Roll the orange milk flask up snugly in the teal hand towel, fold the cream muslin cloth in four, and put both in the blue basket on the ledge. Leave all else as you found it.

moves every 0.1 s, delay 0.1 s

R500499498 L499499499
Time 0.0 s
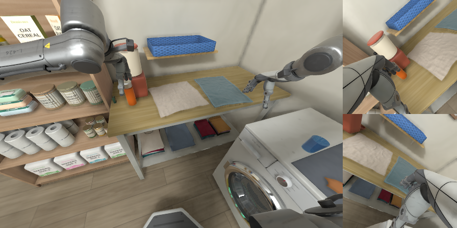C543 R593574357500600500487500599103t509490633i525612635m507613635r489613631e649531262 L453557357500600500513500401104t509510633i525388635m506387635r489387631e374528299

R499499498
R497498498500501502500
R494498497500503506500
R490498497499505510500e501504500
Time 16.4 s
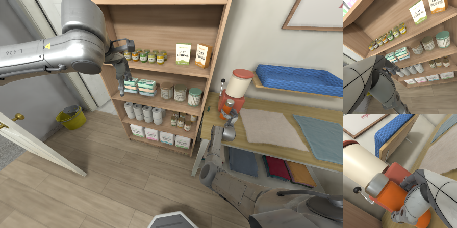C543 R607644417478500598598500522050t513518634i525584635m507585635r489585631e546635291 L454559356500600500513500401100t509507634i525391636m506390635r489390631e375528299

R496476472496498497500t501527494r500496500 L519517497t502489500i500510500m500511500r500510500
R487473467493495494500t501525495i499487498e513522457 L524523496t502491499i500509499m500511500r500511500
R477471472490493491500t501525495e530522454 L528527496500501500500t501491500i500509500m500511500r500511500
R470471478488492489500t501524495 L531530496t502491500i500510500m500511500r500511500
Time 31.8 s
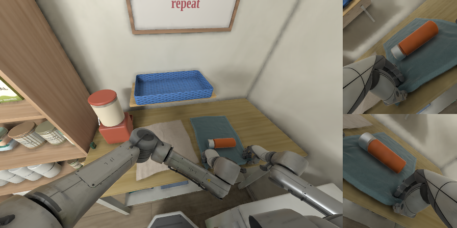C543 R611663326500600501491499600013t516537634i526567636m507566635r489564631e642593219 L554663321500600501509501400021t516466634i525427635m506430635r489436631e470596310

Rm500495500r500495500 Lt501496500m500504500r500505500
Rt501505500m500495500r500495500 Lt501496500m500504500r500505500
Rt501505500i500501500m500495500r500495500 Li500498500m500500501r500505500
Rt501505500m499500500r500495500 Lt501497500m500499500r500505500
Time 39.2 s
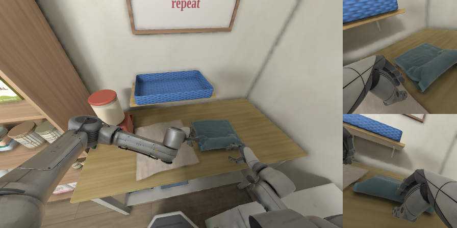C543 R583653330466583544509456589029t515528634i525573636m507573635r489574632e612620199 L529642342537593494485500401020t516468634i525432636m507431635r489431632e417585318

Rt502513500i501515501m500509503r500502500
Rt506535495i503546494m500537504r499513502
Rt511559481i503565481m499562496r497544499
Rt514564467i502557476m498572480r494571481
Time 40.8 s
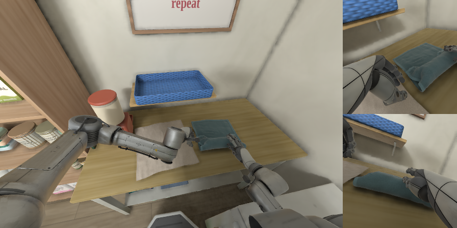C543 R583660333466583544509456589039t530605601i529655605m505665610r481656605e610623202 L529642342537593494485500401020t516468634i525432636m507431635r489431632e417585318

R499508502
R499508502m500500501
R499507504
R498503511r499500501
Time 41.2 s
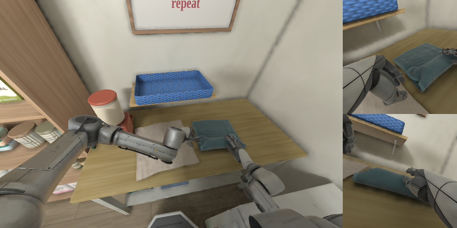C543 R583664334466583545509456589039t530605601i529655605m505666610r482657604e609625203 L529642342537593494485500401020t516468634i525432636m507431635r489431632e417585318

R497501520
R497499529r499498503 L499499499
R497498534r499498502
R496498535r499499501
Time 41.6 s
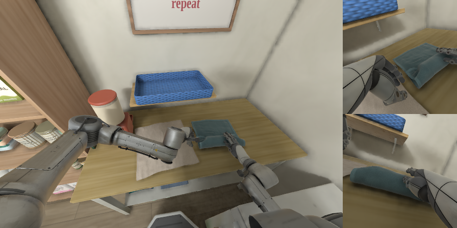C543 R582664346466583545509455589036t531608597i529655605m505665611r481657605e609629215 L529642343537593494485500401020t516468634i525432636m507431635r489431632e417585318

R496499535r499499500
R496500536t498494507r500499500
R497501537t498492510r501500500 L500500500500500499500
R497501537t497491511 L503501503500501499500
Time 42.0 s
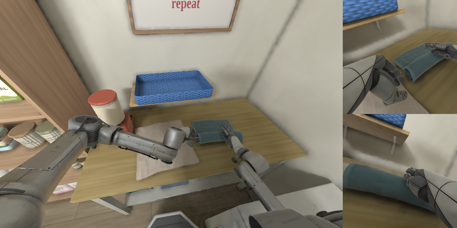C543 R581663359466583545509455589033t532610594i529655605m505665611r480656606e610633230 L529642343537593494485500401020t516468634i525432636m507431635r489431632e418585318

R497502536t497490512 L506501505
R497503535t497491511 L509502508500503500500
R497503535t497491511 L512503511500504499500
R497504535t498491510 L515503514500504499500
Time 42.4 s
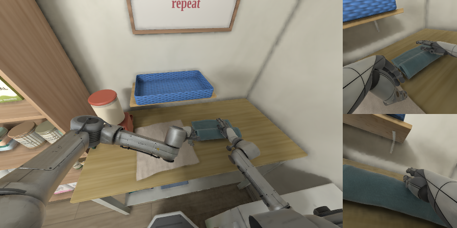C543 R580663375466583545508455589038t531605600i529655605m505665611r481657605e609634245 L532643345538592493482500402020t516468634i525432636m507431635r489431632e421585319

R497505535 L518505515500505499500e516496505
R497505535 L520507517500506499500e519496505
R497507535 L522510517500506498500e520500503
R497508535t499496504 L523512516500506498500
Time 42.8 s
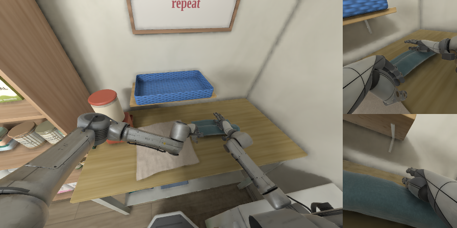C543 R578663390466583544508456589042t530602604i529655605m505665611r481657605e607633261 L540646352538592489474499403020t516468634i525432636m507431635r489431632e428584320

R496508535t499498502 L522515512500507498500
R496508535 L520515510500506499500
R496508535t500500501 L518514508500505499500
R496509534t500501499 L515512506501504499500
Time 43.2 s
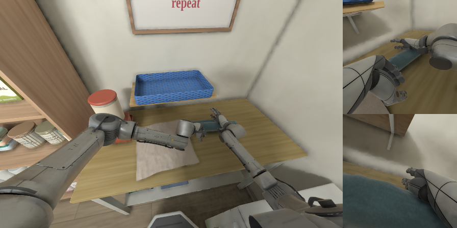C543 R577665407467584543508457590043t529600606i529655605m505665611r481657605e603630276 L550653357539591485465499406020t516468634i525432636m507431635r489431632e438586320

R497509533 L512511505501503499500
R497508529t501503497 L509509504500503499500
R497508522t501502497 L507506505500502499500
R497508511t501502497 L507504510e512497500
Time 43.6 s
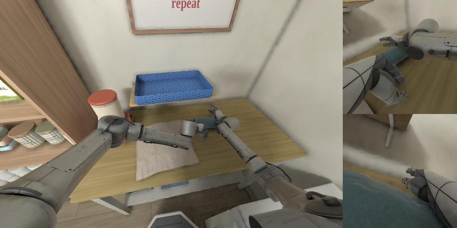C543 R577666418468585542507458591041t530602604i529655605m505665611r481657605e600625289 L554657359539591483461500408020t516468634i525432636m507431635r489431632e443588319

L507503516
Rt500501499 L507503521
L507504521
L505503518
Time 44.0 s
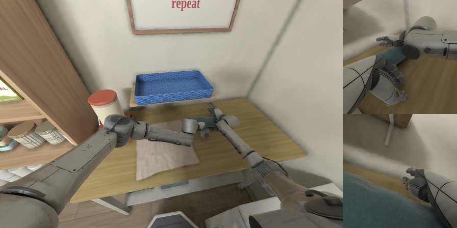C543 R577666420469586541507459591039t530604601i529655605m505665611r481657605e599625290 L557659366539590483461500408020t516468634i525432636m507431635r489431632e450586320

L503502513
L502501506
L500500502
hold
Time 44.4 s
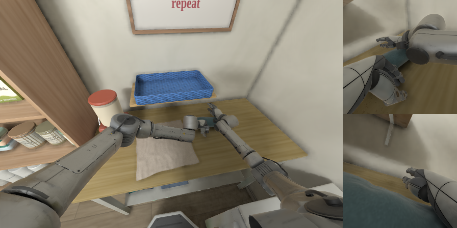C543 R577666420469586541507459591039t530605601i529655605m505665611r481657605e599625290 L559660371539590483461500408020t516468634i525432636m507431635r489431632e453585319

hold
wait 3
L500500500
hold
hold
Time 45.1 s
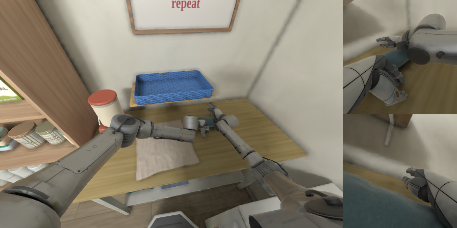C543 R576666420469586541507459591039t530605601i529655605m505665611r481657605e599625290 L559660371539591484461500408020t516468634i525432636m507431635r489431631e453585319

hold
hold
hold
Lr500500499
hold
hold
hold
hold
hold
Lr499499501
hold
hold
hold
hold
Lr501500500
hold
hold
hold
hold
hold
hold
Lr500500499
hold
hold
hold
hold
Lr500500501
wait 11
R497498496
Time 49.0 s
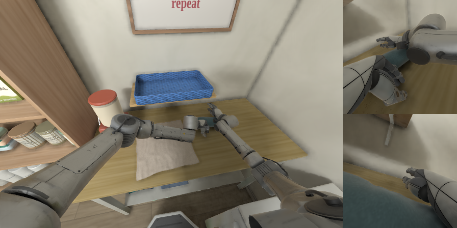C543 R576666420469586541507459591039t530605601i529655605m505665611r481657605e599625290 L559660371539591484461500408020t516468634i525432636m507431635r489431632e453585319

R498489492
R499478483
R501471472
R502477457
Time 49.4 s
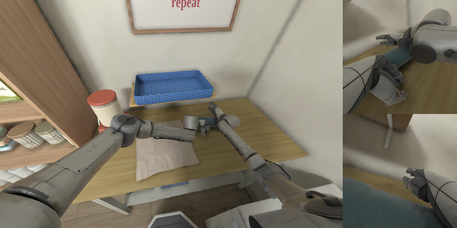C544 R576660415467584543508457590039t530605601i529655605m505665611r481657605e602627281 L559660370539590483461500408020t516468634i525432636m507431635r489431631e453585318

R503490447
R503499443 Lr500499500
R503501444
R503501445
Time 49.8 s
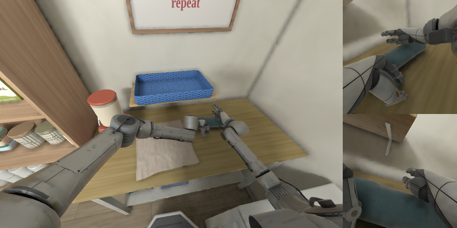C543 R578656395467583545509456589039t530605601i529655605m505665611r481657605e607632260 L559660371539590483461500408020t516468634i525432636m507431635r489431631e453585319

R503502448
R502509460
R501515474
R500517488
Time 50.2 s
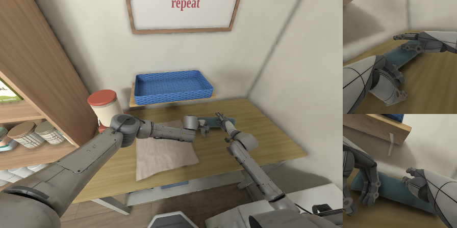C543 R579659377467583545509455589039t530605601i529655605m505665611r481657605e609634244 L559660371539590483461500408020t516468634i525432636m507431635r489431631e453585319

R499515497
R498508508 Lr499499499
R497503518r499497503
R496500527
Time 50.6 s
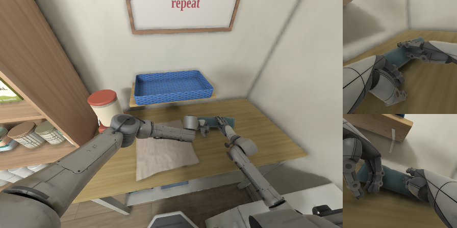C543 R579663379467583545509455589039t530605601i529655605m505665611r482659602e607634247 L559660371539591484461500408020t516468634i525432636m507431635r488430631e453585319

R496499532r499495505 Lr501501501
R496498534r499496505 L499499495r501501501
R496498534 L500498491
R496499534t499496505 L500499490
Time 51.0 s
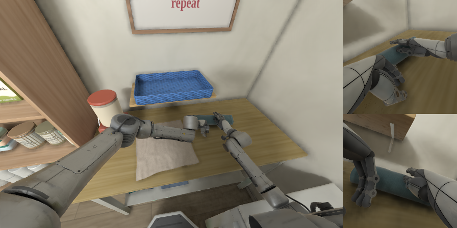C543 R578663393466583545509455589035t532608596i529655605m505665611r480655607e605633261 L559660369539591484461500408020t516468634i525432636m507431635r489431631e452586319

R496499534t498495507 L500499491
R496500534t498494508r501501498 L499500494
R496500534t498493509r501502498 L499499497
R496501534t498492509
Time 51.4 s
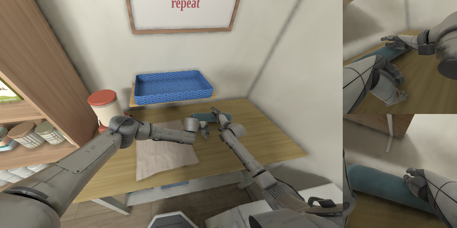C543 R577663406466583545509455589036t531608597i529655605m505665611r481655607e603630275 L559660367539591484461500408020t516468634i525432636m507431635r489431631e451587318

R496501534t498493508
R496503534t498492509
R496505534
R496507534t498492509
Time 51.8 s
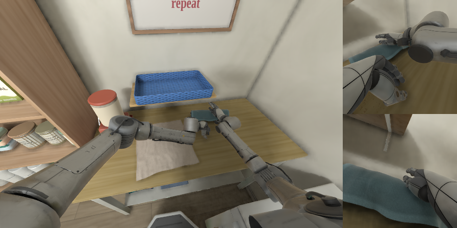C543 R576662420466583545509455589038t531606600i529655605m505665611r481657605e599625290 L559660367539591484461500408020t516468634i525432636m507431635r489431631e451587319

R495507533
R495508533
R495508532
R496509528500500500500
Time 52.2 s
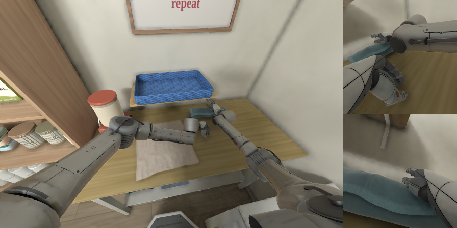C543 R574663435466583544509456589041t530603603i529655605m505665611r481657605e593615306 L559660367539591484461500408020t516468634i525432636m507431635r489431631e451587319

R497507522t499496504
R499500511501501499500
R500492500t499498502
R499485494
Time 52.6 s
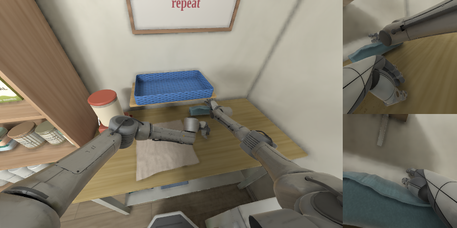C543 R574663443466584543508457590043t529600606i529655605m505665611r481657605e591608313 L559660367539590483461500408020t516468634i525432636m507431635r489431631e452587318

R499479493t500501499
R498478493t501503497
R498482494t501504496
R498488496t501503496
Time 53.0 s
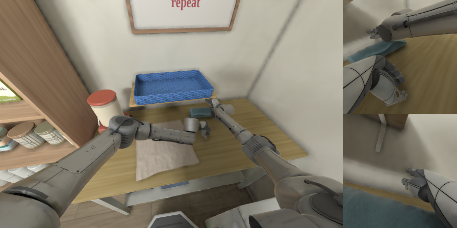C543 R574656441466583544509456589042t530602604i529655605m505665611r481657605e593611309 L559659367539591483461500408020t516468634i525432636m507431635r489431631e451587318

hold
Rt500501499
hold
L499499498
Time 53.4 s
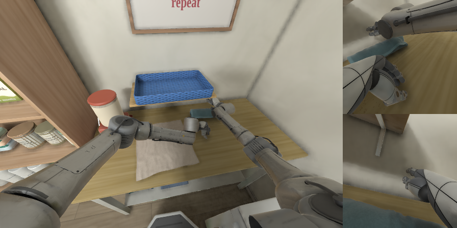C543 R574654441466583544509456589039t530604602i529655605m505665611r481657605e594611309 L559660367539591483461500408020t516468634i525432636m507431635r489431631e451587318

hold
R498498497 L499499497
L499499497
hold
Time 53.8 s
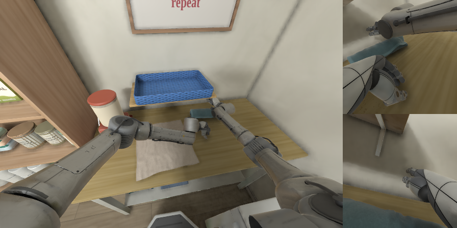C543 R574654441466583544509456589039t530604601i529655605m505665611r481657605e594612308 L559660366539590483461500408020t516468634i525432636m507431635r489431631e451587318

hold
R499497490499500499500 L495497496t499503500i500496500m500497500r500496500
R499495480498500498500e512507487 L491494493t499507500i500493500m500493500r500493500e491495503
R500493469497499497500e519510477 L485491489t498510500i500490500m500490500r500490500e484494504
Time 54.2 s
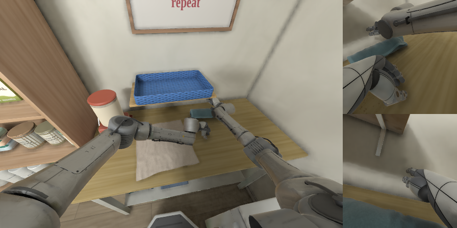C543 R574654438467584544508457590039t530604601i529655605m505665611r481657605e596614305 L558659365539590483461500408023t515469634i525430636m507430635r489429632e448587318

R501491460496499497500e523511471 L482490486t498511500i500489500m500489500r500489500
R502489454495499496500 L478488483t498511500i500489500m500489500r500489500
R502488450494499495500 L474486482t499508500i500492500m500492500r500492500
R502487450493498495500 L471485482
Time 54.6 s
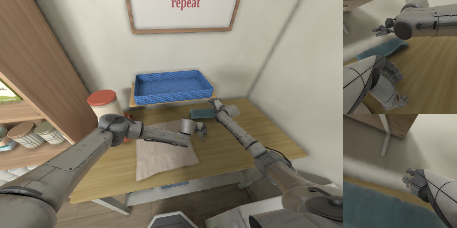C543 R576651422472588538506462592039t530604601i529655605m505665611r481657605e607619290 L550655360539591484461501408049t513482634i525417636m507416635r489416632e436585319

R502487449493498496500 L470484483
R502486449493498496500 L470483484e467487501
R503487449493498495500 L470482484e469484501
R503487449493498495500 L469483485e469483500
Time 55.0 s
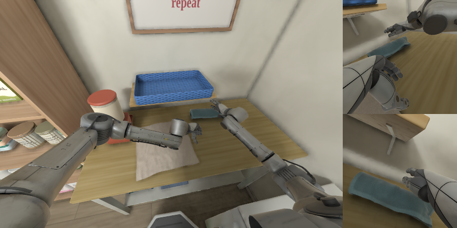C543 R577645398478593529501471596039t530604601i529655605m505665611r481657605e619617277 L537647353539591484461501408055t513485634i525414636m507413635r489413632e422581319

R502487450493498495500 L470484487e471486498
R501488453494498495500 L474485489
R501489458494498496500 L478487490
R502491466495499497500 L483491492
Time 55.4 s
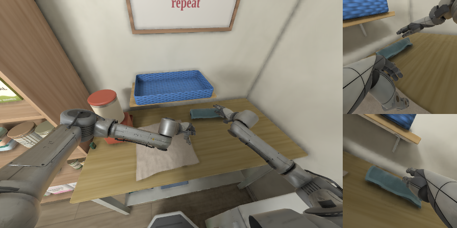C543 R579641381484596522498477597039t530604601i529655605m505665611r481657605e628613266 L527642349539590484461501408055t513485634i525414636m507413635r489413632e410577318

R501493476496499498500 L488493494
R500497487
L497498498
hold
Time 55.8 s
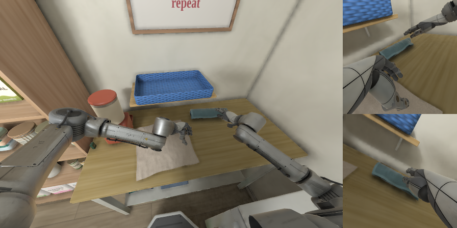C543 R579639373486597518497481598039t530604601i529655605m505665611r481657605e631611262 L523640347539590484461500408055t513485634i525414636m507413635r489413632e407576318

L499499499
hold
hold
L500499499
R500499500 L500499500
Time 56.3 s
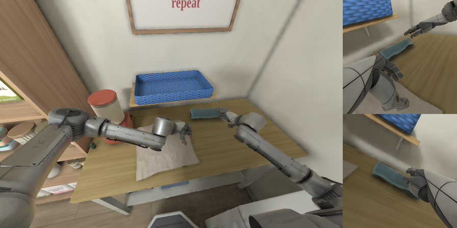C543 R579639373485597518497482598039t530604601i529655605m505665611r481657605e631610263 L523640347539591483461500408055t513485634i525414636m507413635r489413632e407576318

hold
hold
hold
R499498498
Rt498491509i499495505m500498502
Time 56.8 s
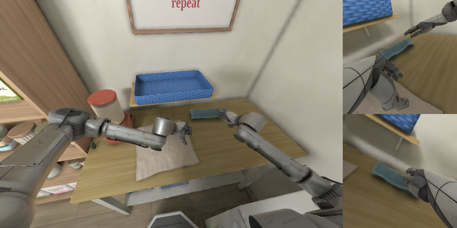C543 R580639373485597518497482598039t530604601i529655605m505665611r481657605e631610263 L523639348539591483461500408055t513485634i525414636m507413635r489413632e407575318

Rt491460528i498487513m500486512r501494506
Rt484423536i497471524m501468521r504482515
Rt482400523i497463524m501464519r506472519
Ri498471517m501465513r506467519
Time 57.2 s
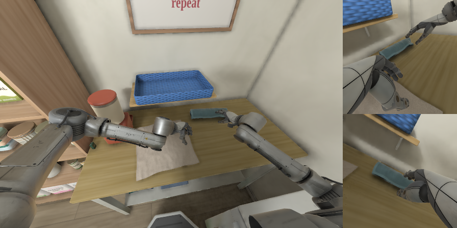C543 R580639373485597518497482598079t516537637i526629627m506636630r485640620e631610263 L523639348539591483461500408055t513485634i525414636m507413635r489413632e407575318

Rr504480510
Rt497481496m501486502r502484506
hold
Rm500497500
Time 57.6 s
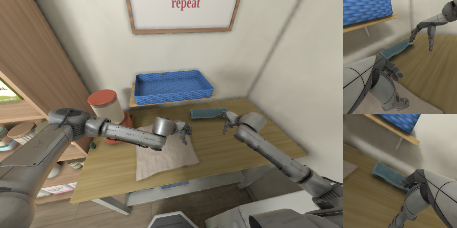C543 R580639373485597518497482598103t509492634i525613635m507613635r489615631e631610263 L523639348539591483461500408055t513485634i525414636m507413635r489413632e407575318

R499494499e500494503 L499495499e501493501
R499487499e500486503 L499487499e501485501
R499478499e500479503 L499478499e501478501
R499473498e500477503 L499473498e501475501
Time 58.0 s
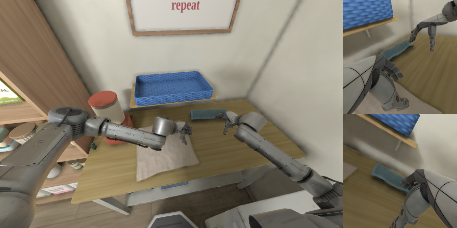C543 R579638373485597518497482598103t509490633i525613635m506613635r489613631e631611263 L523639348539590483461500408055t513485634i525414636m507413635r489413632e407576318

R499472498e500476504 L499472498e501475501
R499474499e500477503 L499474499e501476501
R500477499e499478503 L499478499e501478501
R500479499e499479502 L499479499e501479500
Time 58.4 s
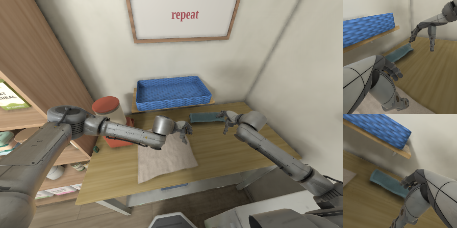C543 R579637373485597518497482598103t509490633i525613635m506613635r489613631e632609263 L523638348539591483461500408055t513485634i525414636m507413635r489413632e407574318

R499481499e498481501 L499482498e501481500
R499486499e497484501 L499487498e502486499
hold
hold
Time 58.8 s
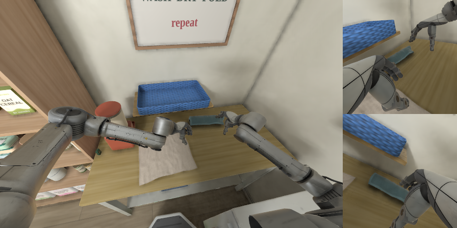C543 R580639373486597518497482598103t509490633i525613635m506613635r489613631e631610263 L523640348539591483461500408055t513485634i525414636m507413635r489413632e407575318

hold
hold
L499498499
B499502500
